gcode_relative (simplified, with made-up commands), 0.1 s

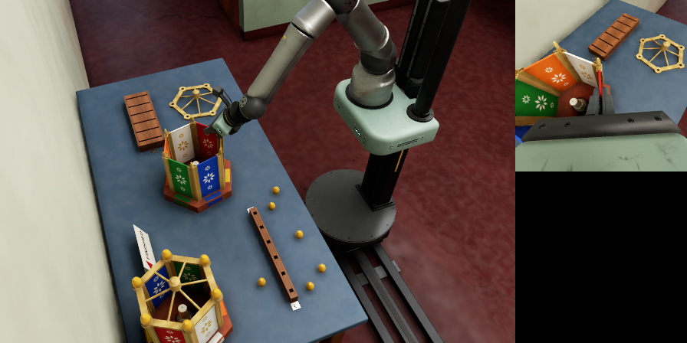R 623 1 180, 48 -51 -71, -73 -68 0, 3. Camera 852 1023 1202, -23 -60 -76, -93 36 0

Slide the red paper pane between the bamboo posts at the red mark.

G91 G1 X-0.1 Y-0.1 Z0.5 A0.0 B0.0 C0.0 S0.0
